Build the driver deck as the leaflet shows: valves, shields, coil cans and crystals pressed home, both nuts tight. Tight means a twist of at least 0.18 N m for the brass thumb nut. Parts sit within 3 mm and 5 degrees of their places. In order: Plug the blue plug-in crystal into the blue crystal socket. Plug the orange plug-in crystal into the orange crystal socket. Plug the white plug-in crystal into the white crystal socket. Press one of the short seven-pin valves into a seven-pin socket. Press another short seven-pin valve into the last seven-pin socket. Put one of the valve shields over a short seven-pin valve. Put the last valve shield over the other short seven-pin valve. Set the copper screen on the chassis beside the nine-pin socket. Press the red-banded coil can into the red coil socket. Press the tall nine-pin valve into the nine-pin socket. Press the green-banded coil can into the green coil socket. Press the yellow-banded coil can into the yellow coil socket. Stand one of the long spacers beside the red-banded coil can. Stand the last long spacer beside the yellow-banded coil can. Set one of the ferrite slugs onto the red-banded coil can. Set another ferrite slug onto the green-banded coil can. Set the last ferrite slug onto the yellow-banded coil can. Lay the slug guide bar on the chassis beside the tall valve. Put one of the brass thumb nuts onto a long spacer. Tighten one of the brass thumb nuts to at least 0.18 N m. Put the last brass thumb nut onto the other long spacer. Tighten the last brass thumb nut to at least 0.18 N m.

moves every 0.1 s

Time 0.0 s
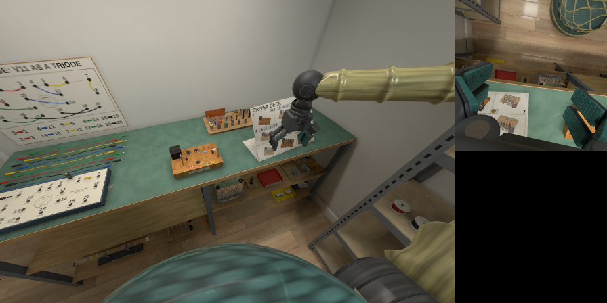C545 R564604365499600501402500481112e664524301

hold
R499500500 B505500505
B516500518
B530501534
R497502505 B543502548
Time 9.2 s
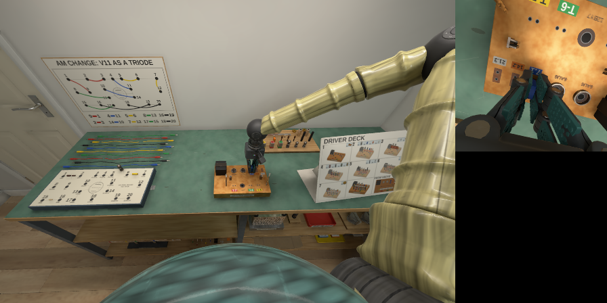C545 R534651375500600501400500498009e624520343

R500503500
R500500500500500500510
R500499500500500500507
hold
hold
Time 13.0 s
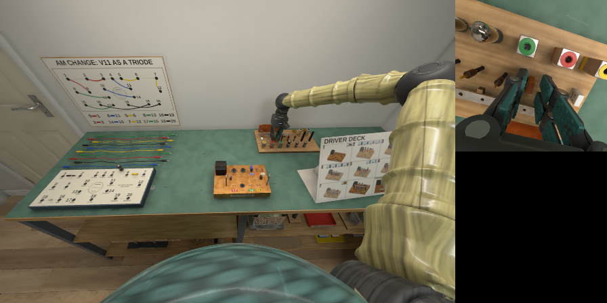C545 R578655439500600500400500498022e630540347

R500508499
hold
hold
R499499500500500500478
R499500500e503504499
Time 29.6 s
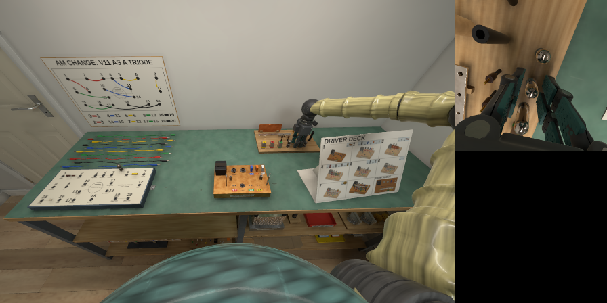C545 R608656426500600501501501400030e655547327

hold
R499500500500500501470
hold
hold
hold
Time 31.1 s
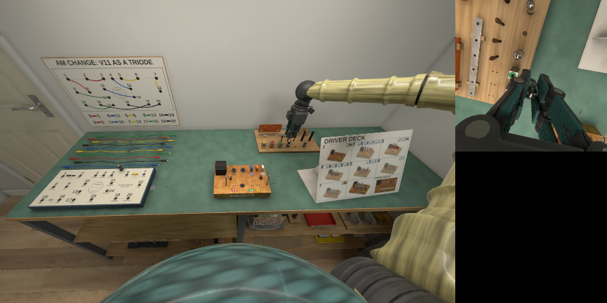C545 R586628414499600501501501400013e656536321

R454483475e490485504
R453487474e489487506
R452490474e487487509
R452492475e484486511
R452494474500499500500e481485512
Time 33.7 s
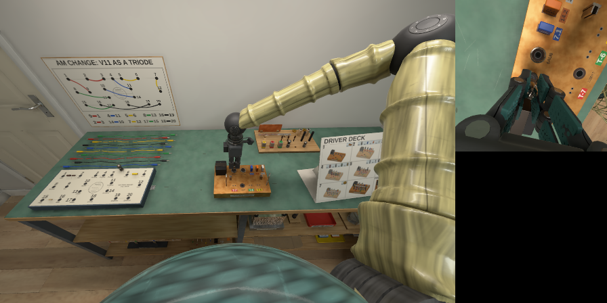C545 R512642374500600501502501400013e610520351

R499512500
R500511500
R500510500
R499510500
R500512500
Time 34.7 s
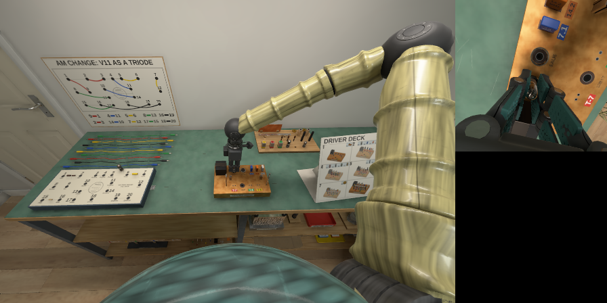C545 R512649374499600501502501400013e609523353

R499499500
hold
hold
R500497500
R500490500e506496496
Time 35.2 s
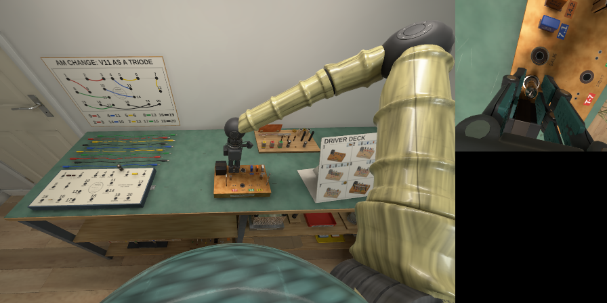C545 R512648374499600500502500400027e609522352

R502481501e509494493
R510472504e517491487
R519469509e526492482
R532472516e533496478
R541478520500500500503e538500476
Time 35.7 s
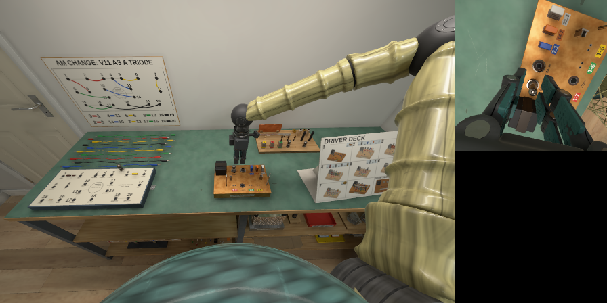C545 R521634378499600500502501400027e621519344

R545484522e538505476
R547489523e536509478
R547493523e533511479
R548494523e530511480
R549496523e527512481
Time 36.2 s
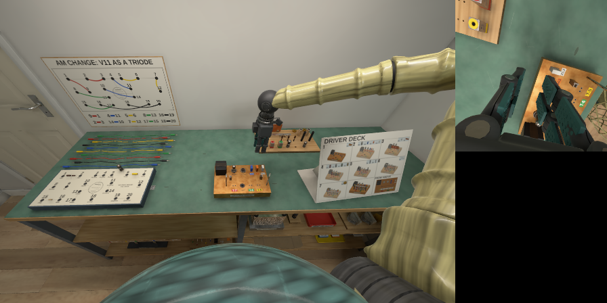C545 R546628390499600500502500400030e641524331

R548497524500500499500e525512482
R548499524e522513484
R548501524e520513485
R548502523e517513487
R548503523500500499500e515513489
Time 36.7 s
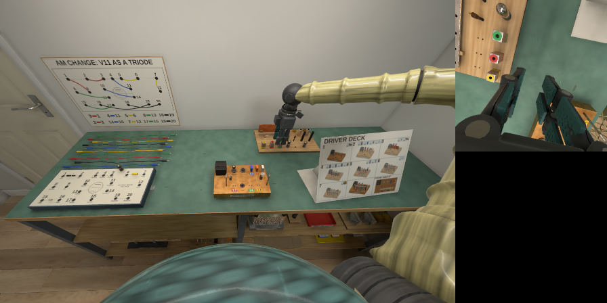C545 R573627403499600500502500400030e653531322

R548505523e513512490
R547506523e510512493
R547507523e509512494
R547509523e506510497
R547513523e505512499
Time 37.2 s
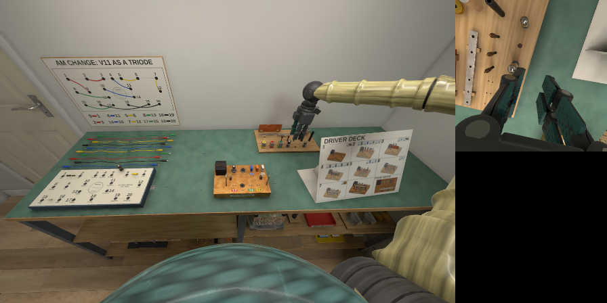C545 R599631416499600500502500400030e659538318

R545516523500500499500e503513502
R541521520
R535525517
R523523511
R511518506
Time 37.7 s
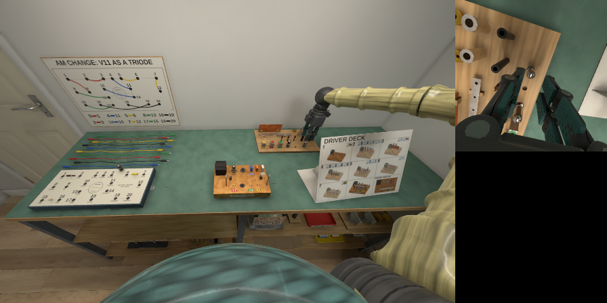C545 R619641425499600499502499400030e659544320

R503510502
R499503500
hold
hold
R499505500
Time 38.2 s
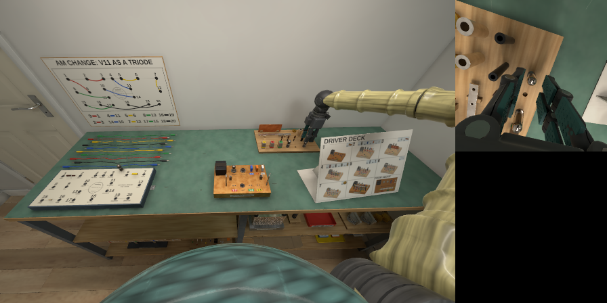C545 R621645426500600500502500400030e659545321

R499511499
R500517499501501500500
R500519499e501509502
R500517499501500500500
R499513499
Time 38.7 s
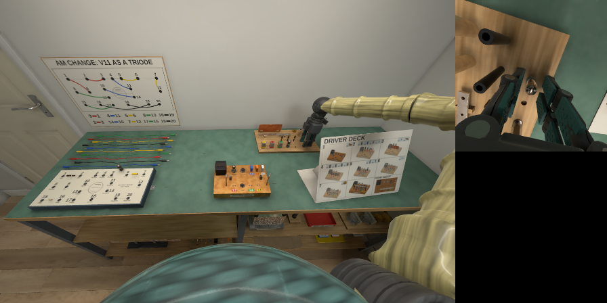C545 R621654426500600501501501400030e659548322

hold
R499501499
R499499500500500500470
hold
hold
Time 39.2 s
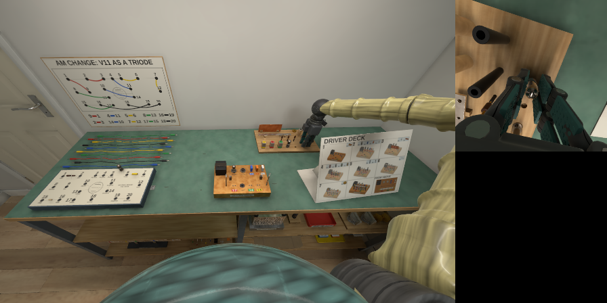C545 R621656426500600501501501400014e658548323

hold
R500497499
R499489499
R496480498
R485470492
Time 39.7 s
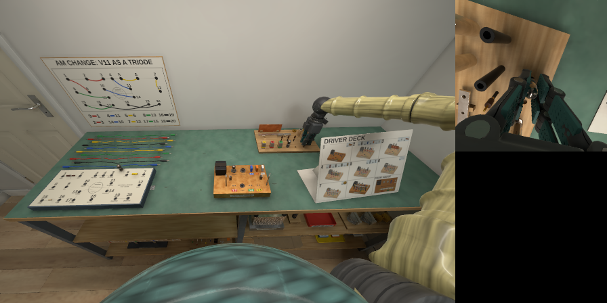C545 R620651426499600501501501400013e659547321

R473465485e504488490
R463468480e503488491
R457475477e500488495
R453480476e497487498
R452483475e495488501
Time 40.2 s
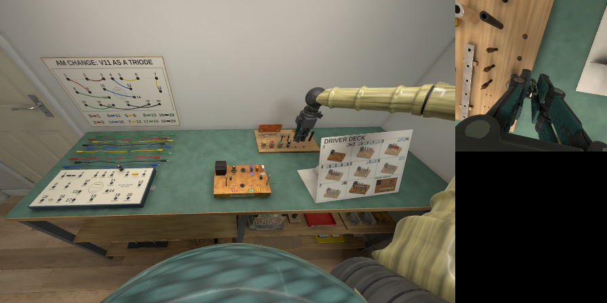C545 R601636415500600502501502400013e660540317

R452485474e494489503
R451487474
R451490474
R451493474e486486510
R451494474e485487512
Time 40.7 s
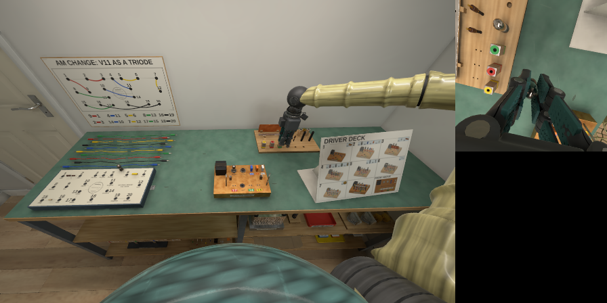C545 R574630401500600501501501400013e654532321

R451495473e482486514
R450497473e478485516
R449499473e475486518
R450501474e474487519
R451504474e471488521
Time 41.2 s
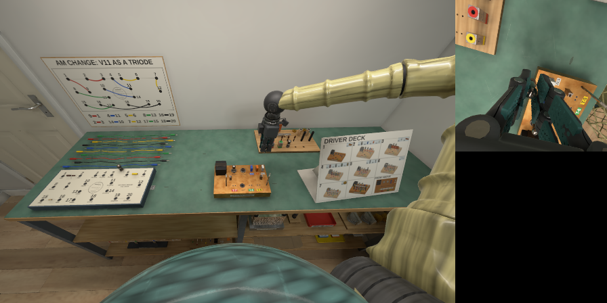C545 R550629388500600501502501400013e642523330

R452508474e468489522
R454511476e467492523
R462515480e470497521
R472518485e475501518
R482517491e483504514
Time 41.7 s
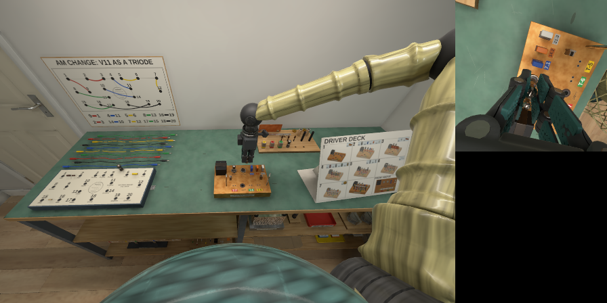C545 R526635375500600501502501400013e626519341

R491514495e490505509
R496510498e496504505
R499507499e498504503
Re499502501
hold
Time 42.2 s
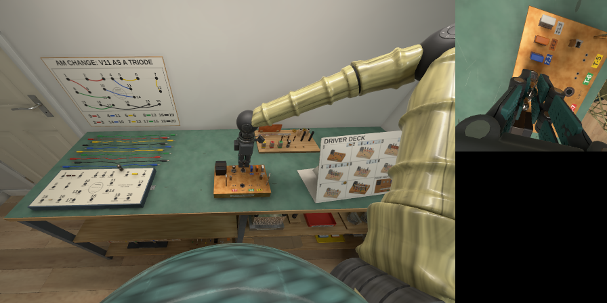C545 R524641374499600500501500400013e623521344

hold
hold
R499507499501499500500
R500515499
R500515499
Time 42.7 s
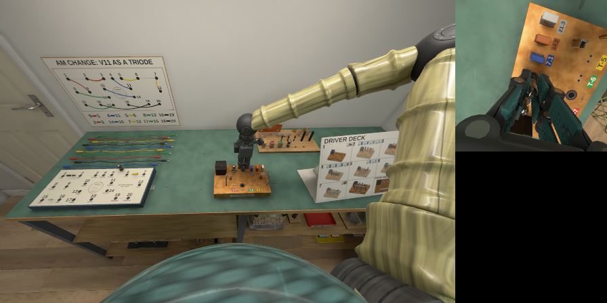C545 R524645374500600501502501400013e622522345

R500512500e498507505
R500510499e497508505
R500509500500500500500e498506504
R499511500
R500513500
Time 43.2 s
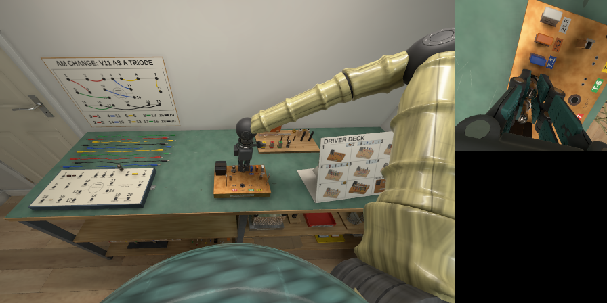C545 R524649374500600501502501400013e620525348

R500512500
hold
hold
R500505500
R500501500499500500514
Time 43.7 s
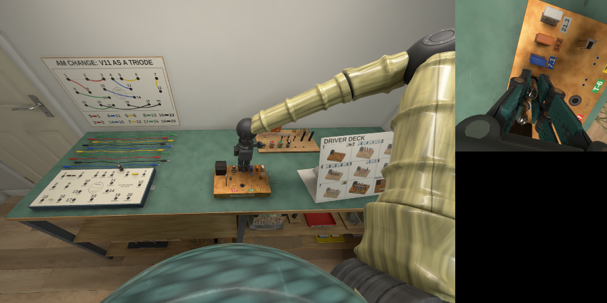C545 R524648374499600501502501400014e621525347

R499500500
R499499500
hold
R500497499
R500490500
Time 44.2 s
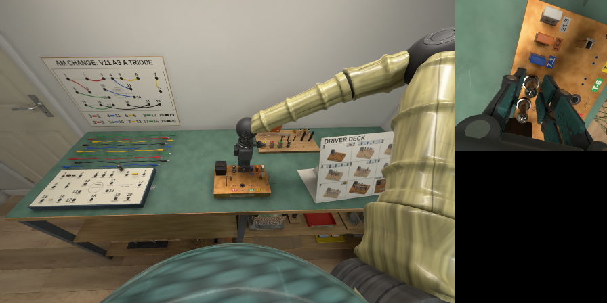C545 R524648374500600500502500400028e621524347

R501481502e507493492
R507470506e515491486
R516464512500500500507e520491481
R525465520500500500500e525494479
R531471526e526500480
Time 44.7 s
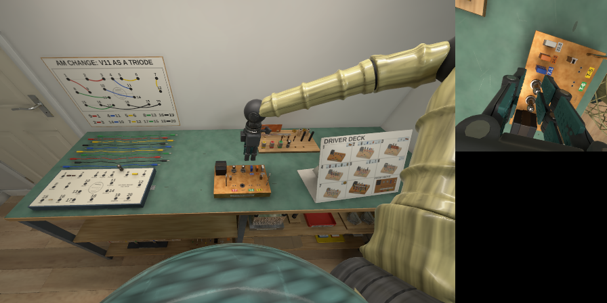C545 R531632379499600501503501400027e630520339

R535478530e525504482
R537484531e522506484
R539488532e519507487
R540491533500500499500e517508489
R540494533e514509491
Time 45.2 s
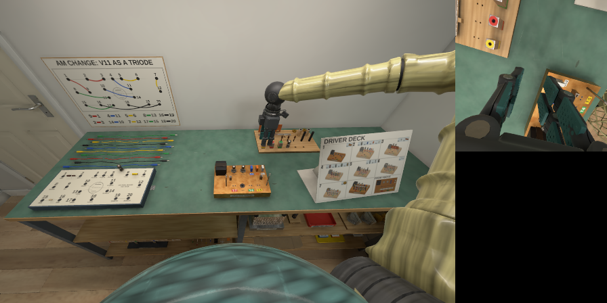C545 R554623398499600500503500400035e642524330

R539496533e512510493
R539497533e510509495
R540499533e508509497
R539501533e506509499
R539502533e504509501
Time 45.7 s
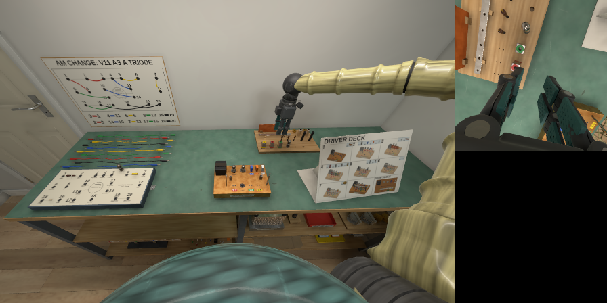C545 R576623417499600500503500400035e648529327

R540504533e502510503
R540505533e500510505
R539507533e498510507
R538508533e496510509
R538510533e494510511
